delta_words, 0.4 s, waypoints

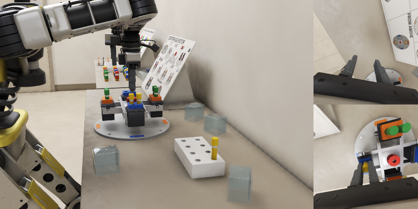R -87 244 1081, 0 100 0, 20 0 -98, 14. L -151 196 1289, 0 100 0, 91 0 -40, 46. Base. Camera 367, 0 28 96, 100 0 0

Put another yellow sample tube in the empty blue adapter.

R down 1 open 15 B500500500
